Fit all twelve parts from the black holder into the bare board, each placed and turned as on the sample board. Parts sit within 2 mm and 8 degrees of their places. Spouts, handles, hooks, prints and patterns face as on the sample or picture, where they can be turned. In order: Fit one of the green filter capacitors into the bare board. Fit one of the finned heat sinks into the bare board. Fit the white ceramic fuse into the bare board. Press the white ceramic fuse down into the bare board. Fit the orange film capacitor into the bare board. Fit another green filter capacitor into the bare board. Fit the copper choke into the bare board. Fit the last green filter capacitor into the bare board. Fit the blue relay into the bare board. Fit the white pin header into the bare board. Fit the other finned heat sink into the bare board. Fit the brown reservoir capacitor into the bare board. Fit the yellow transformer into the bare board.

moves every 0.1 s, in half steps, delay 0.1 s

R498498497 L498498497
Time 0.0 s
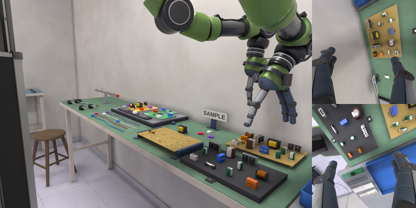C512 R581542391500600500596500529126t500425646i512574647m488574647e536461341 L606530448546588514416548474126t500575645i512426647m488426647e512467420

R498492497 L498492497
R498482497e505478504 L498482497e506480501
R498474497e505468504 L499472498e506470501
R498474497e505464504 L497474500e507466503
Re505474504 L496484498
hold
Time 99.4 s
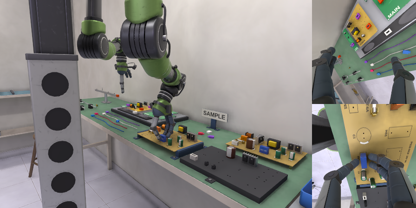C512 R508577452503600501577497564022t500480645i512519646m488519647e492488388 L454534566509584554486555417126t500575645i512426647m488426647e436487466

R501472492503498500500
R516462474506500498500
R536460444509500499500
R559468414509502496500
R571478390509502496500
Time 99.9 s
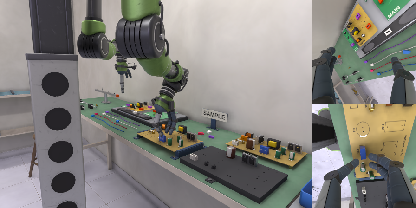C512 R511571448504600504577495564022t500480645i512519646m488519647e490488383 L454534566509584554486555417126t500575645i512426647m488426647e436487466

R578490380507502493500
R582498377504502492500
R579508384499500496500
R575520392493500500500
R560530415489500505500
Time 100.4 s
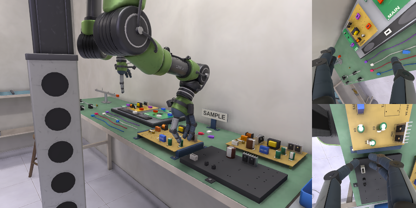C512 R527570425506599508577490562022t500480645i512519646m488519647e481487372 L454534566509584554486555418126t500575645i512426647m488426647e436487466

R541534444487500509500
R522530472487500509500
R509520489490500507500
hold
hold
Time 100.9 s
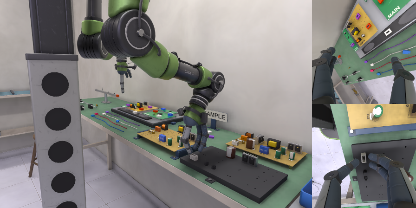C512 R533575416501600501578499563022t500480645i512519646m488519647e483488378 L454534566509584554486555417126t500575645i512426647m488426647e436487466

hold
hold
R499506498
R500512497
R499518496
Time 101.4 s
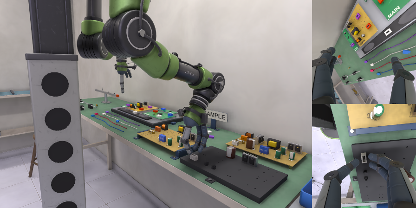C512 R533576416501600500578499563022t500480645i512519646m488519647e483488378 L454534566509584554486555417126t500575645i512426647m488426647e436487466

R499520496
R498518497500502500500
R499514498
R497510500
R500506500500500500500
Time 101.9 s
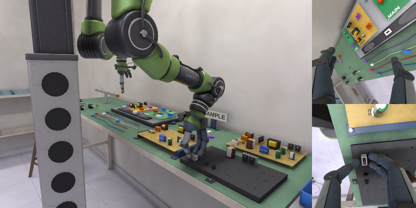C512 R533579416500600500578500562022t500480645i512519646m488519647e484488379 L454534566509584554486555417126t500575645i512426647m488426647e436487466

hold
R499500498
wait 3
Rt500504500i500496500m500495500
Rm500494500
Rt500505500i500496500
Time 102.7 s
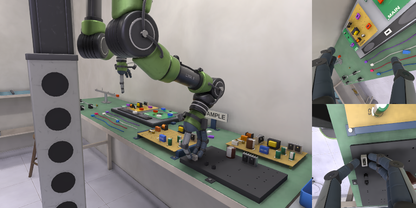C512 R533580416500600500578500562018t500482645i512517646m488517647e485488379 L454534566509584554486555417126t500575645i512426647m488426647e436487466

Rt500505500i500495500m500494499
Rt500505500m500494499
Rt500499500i500498500m500499500
Rt500503498i500498499m500498499
Rt500507497i500496498m500495498
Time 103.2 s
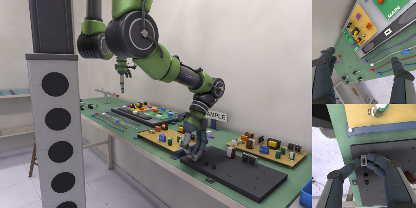C512 R533580416500600500578500562011t500485646i512514647m488513647e485488379 L454534566509584554486555417126t500575645i512426647m488426647e436487466

R499498498t500510496i500495497m500493497
R499488498502500499500t500508497
R496474501504500495500i500494498
R485450513510500490500
R471432531514500485500
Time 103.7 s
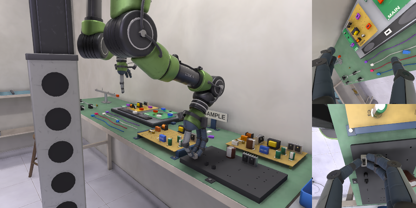C512 R533578416502600501578498562009t500487645i512514646m488512647e484488379 L454534566509584554486555417126t500575645i512426647m488426647e436487466

R447434560515500487500
R428448584514500492500
R413470605508500501500
R407484614505500506500
R405494618500500510500
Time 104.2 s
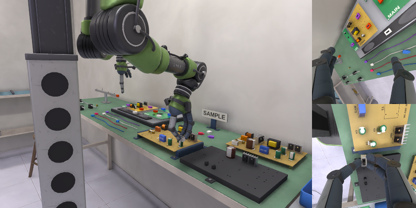C512 R522567430508599509578488562009t500487645i512513646m488512647e480487370 L454534566509584554486555418126t500575645i512426647m488426647e436487466

R403498619497500510500
R404500621496500508500
R403500622495500506500
R402504620
R404510616495500504500
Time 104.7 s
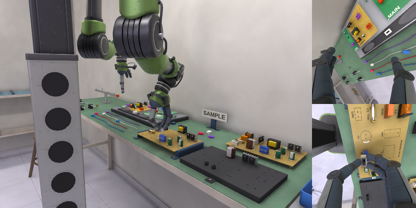C512 R503567454504600506578493562009t500487645i512513646m488512647e489488380 L454534566509584554486555417126t500575645i512426647m488426647e436487466

R416524602495500504500
R430536585494500502500
R454540555
R473536531
R489526513
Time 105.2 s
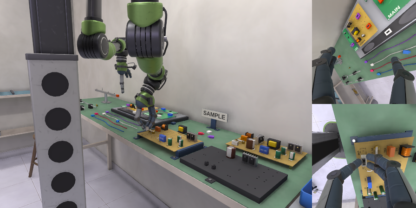C512 R489573471503600502578496562009t500487645i512513646m488512647e493487399 L454534566509584554486555417126t500575645i512426647m488426647e436487466

R497518502
hold
R499504498500500500500
R499500498
hold
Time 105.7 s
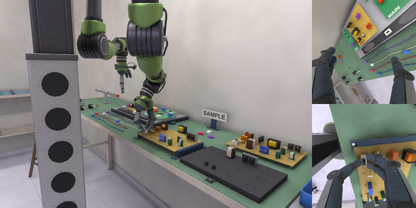C512 R488576472503600502578497562009t500487645i512513646m488512647e493486403 L454534566509584554486555417126t500575645i512426647m488426647e436487466

hold
R499502498502494499500
R499504498502490499500
R500506497502490499500
R502506496
R502506496
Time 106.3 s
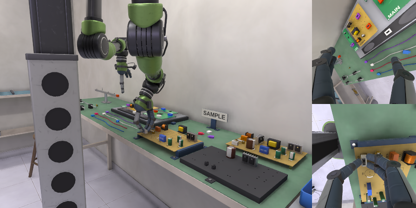C512 R488576472503600503576496565009t500487645i512513646m488512647e493486403 L454534566509584554486555417126t500575645i512426647m488426647e436487466

R500506497
R499506498
R499506498
hold
R499502498
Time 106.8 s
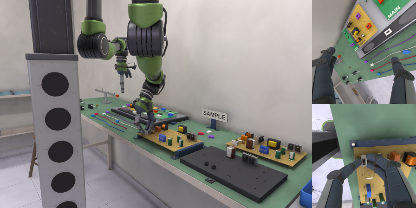C512 R488578472503600503575496566009t500487645i512513646m488512647e493486404 L454534566509584554486555417126t500575645i512426647m488426647e436487466

hold
hold
Rt500505498i500495498m500494498
Rt500502499i500498499m500498499
Rt500499500i500501500m500501500
Rt500498500i500502500m500502500
Ri500502500m500502500
hold
R499498498
Rt500499500m500502500
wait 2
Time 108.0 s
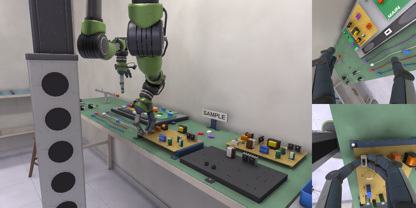C512 R488578473503600503575496566015t500484645i512516646m488516647e493486404 L454534566509584554486555417126t500575645i512426647m488426647e436487466

R499494496
R501478494t500499501
R509460489503500500500
R535450473504500499500
R567448449506502501500
R593462428507502500500
